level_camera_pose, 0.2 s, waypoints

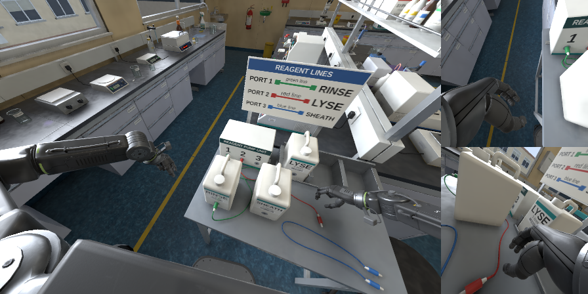R 425 610 234, -24 97 -1, -53 -12 84, 28, tips 12 19 104, 20 60 105, 5 60 105, -8 34 55, -18 33 49. L -196 526 324, 40 84 -36, 24 -48 -85, 28, tips 13 -19 104, 20 -60 105, 5 -60 105, -9 -34 55, -18 -34 49. Base. Camera 688, 0 75 66, 100 0 0
R606652309476597499447488584028t500500500i500500500m500500500r500500500l500500500 L451631331540584464524452415028t500500500i500500500m500500500r500500500l500500500 B500500500

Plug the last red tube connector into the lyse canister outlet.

R607655307482598490419491558028t500501500i500499500 L451631331540584464524452415029t500501500m500499500r500500499l500500499
